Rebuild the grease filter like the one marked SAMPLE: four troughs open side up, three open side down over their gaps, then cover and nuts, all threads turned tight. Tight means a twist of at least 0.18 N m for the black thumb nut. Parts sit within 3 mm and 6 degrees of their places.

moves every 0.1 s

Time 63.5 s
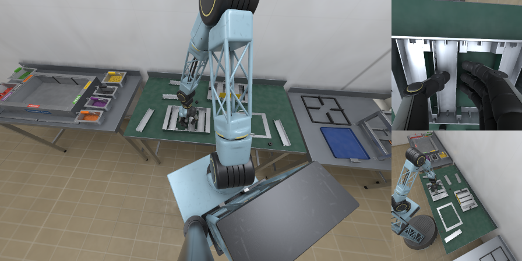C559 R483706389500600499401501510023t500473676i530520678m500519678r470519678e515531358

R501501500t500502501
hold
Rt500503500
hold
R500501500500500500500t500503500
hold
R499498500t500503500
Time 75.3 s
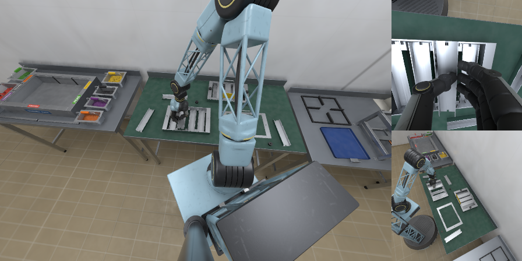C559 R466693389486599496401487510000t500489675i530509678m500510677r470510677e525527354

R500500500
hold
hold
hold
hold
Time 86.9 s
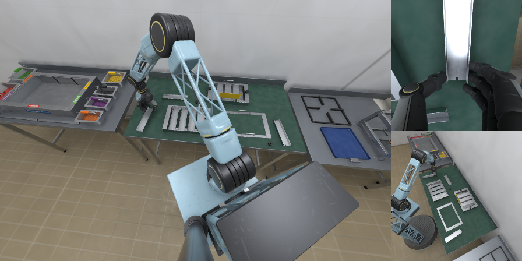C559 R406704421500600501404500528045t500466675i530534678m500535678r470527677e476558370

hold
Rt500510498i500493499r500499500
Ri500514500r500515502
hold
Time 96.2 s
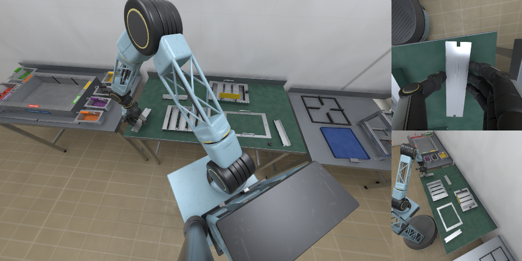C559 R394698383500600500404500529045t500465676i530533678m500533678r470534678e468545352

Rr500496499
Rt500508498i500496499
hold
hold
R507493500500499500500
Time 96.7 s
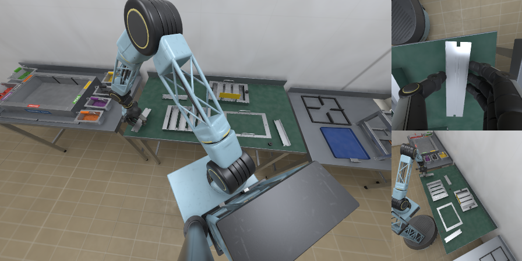C559 R394698383500600500404500529046t500465676i530533678m500533678r470534678e468545352

R516485501500498500500
R528479503500497500500
R537478504499496500500
R546482506499496500500
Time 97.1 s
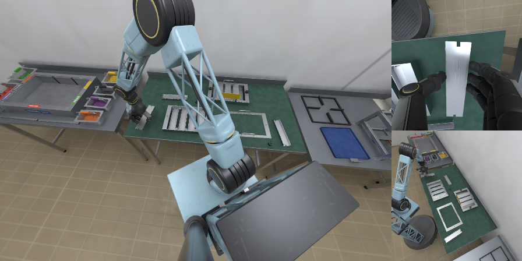C559 R404691384500600500403500525046t500465676i530533678m500533678r470534678e477538351

R552487506499496500500
R556493506499496500500
R557497506498495500500
R557499506498495500500
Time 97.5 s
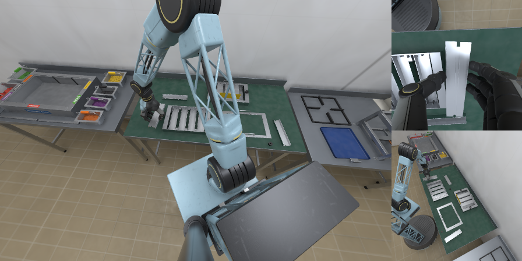C559 R425688386499600499402499519046t500465676i530533678m500533678r470534678e492530350

R558500507498495500500e539490503
R557501507499496500500e538491503
R556503507499496500500e535493502
R548506506499496500500
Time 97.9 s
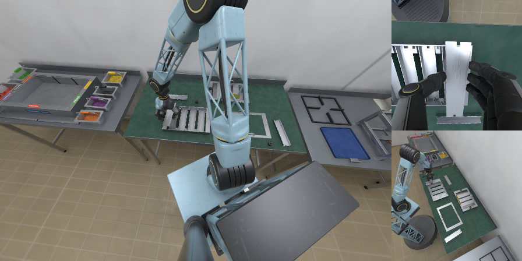C559 R451688389498600497401499512046t500465676i530533678m500533678r470534678e507527350

R539510504499496500500
R528512503
R520511502
R512508501
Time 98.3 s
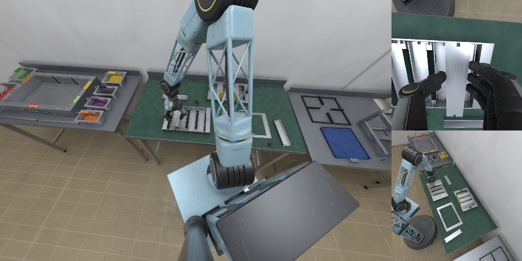C559 R462693390498600496400499509046t500465676i530533678m500533678r470534678e513527353

R507505501
hold
hold
hold
hold
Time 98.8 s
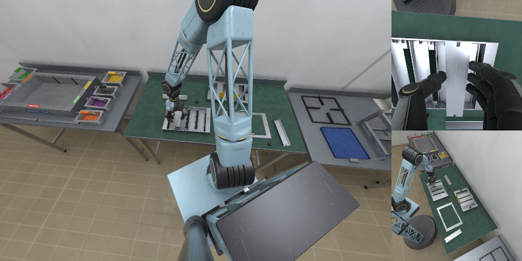C559 R463694390498600496400499509046t500465676i530533678m500533678r470534678e513528353

hold
R500503501
R499506502
R499509502
R499508501
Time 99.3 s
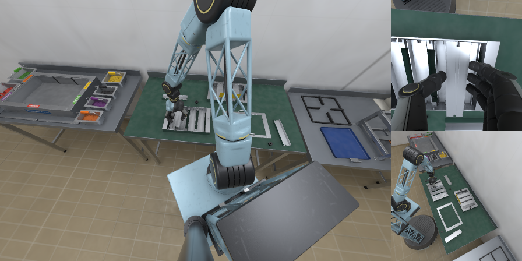C559 R463696391498600496400499509046t500465676i530533678m500533678r470534678e512529355

R500506502
R500504504
R501504503
R501505502502500500500
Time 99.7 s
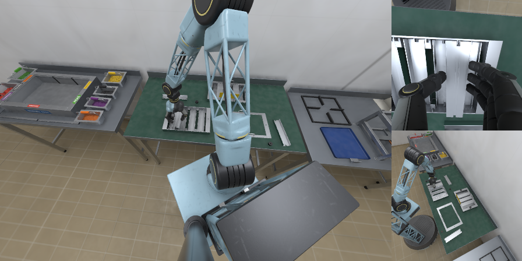C559 R462698391499600496400499509046t500465676i530533678m500533678r470534678e511530357

R501507501503500500500t500510498i500495499
R501508501503500500500
R501509501502500500500
R501510501502500499500
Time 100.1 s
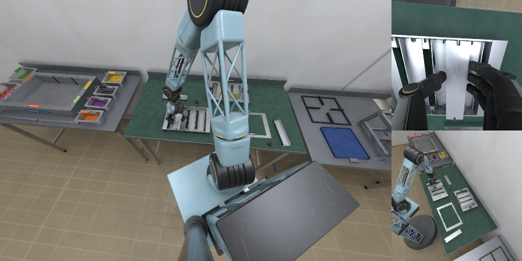C559 R463701391499600499400499509045t500465676i530534678m500533678r470534678e508531357

R500509501
R500507501
R501505501
hold
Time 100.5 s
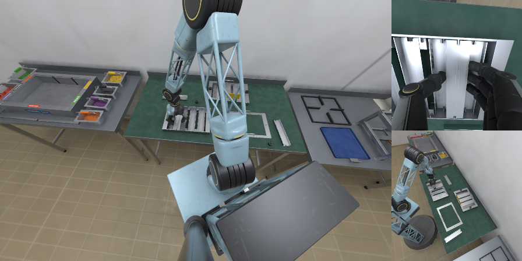C559 R463704391499600500400499509045t500465676i530533678m500533678r470534678e505532358

R500501500
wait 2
Rt500504499i500498500m500497499r500498500
Rt500501500i500500501m500499500r500499500
Rt500499500i500501500m500501500r500501500
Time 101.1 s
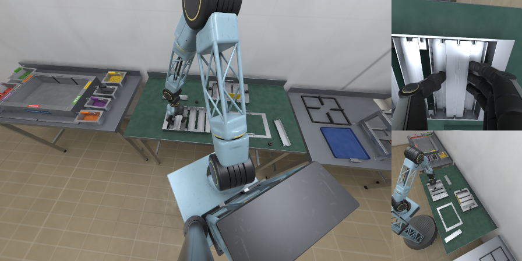C559 R463704391499600500400499509047t500464676i530534678m500534678r470534678e505533358

hold
Rt500499500i500501500m500501500r500501500
Rt500499500i500501500m500502500r500502500
Rt500495500i500505500m500505500r500505500
Rt500493500i500506500m500506500r500505500
R501500500t500495500i500504500m500504500
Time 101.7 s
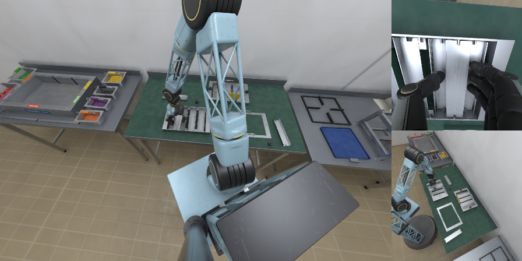C559 R463704391500600500400499509056t500460676i530539678m500539679r470539678e505532358

hold
hold
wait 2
R501500500
R502499500
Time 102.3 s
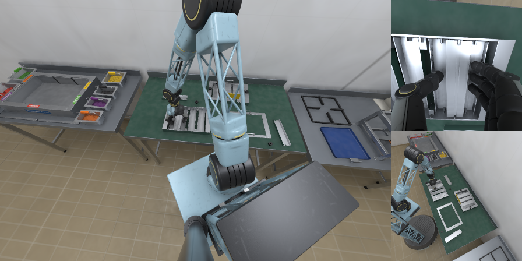C559 R463704391500600500400500509060t500457676i530540678m500540678r470540678e505532358

R503498500
R502495500
R501491500
R500484500
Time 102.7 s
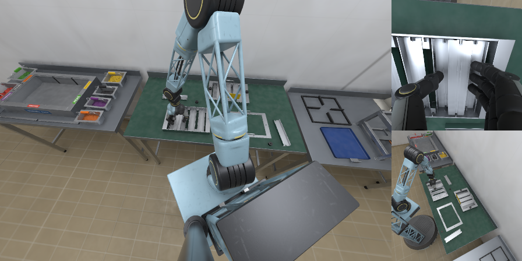C559 R464703391499600500400499509060t500457676i530540678m500540678r470540678e507531356

R500478499
R499476503500503500500
R497479509500507500500
R493484517500512500500
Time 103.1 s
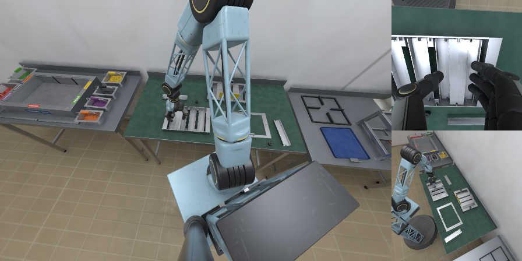C559 R463695392499600501401499511060t500457676i530540678m500540678r470540678e510527351

R491489522499515500500
R489493526500518500500
R489496528500519500500
R488497528500520500500
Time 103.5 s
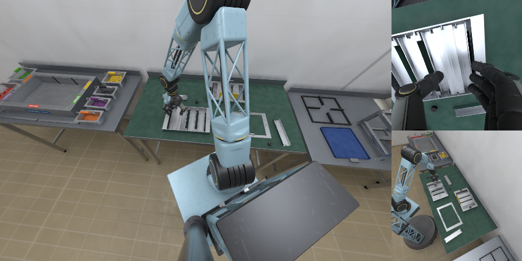C559 R459690402500600500407500536060t500457676i530540678m500540678r470540678e508528353

R489498529500520500500
R489499529500520500500
R489500528501519500500
R489500528501519500500
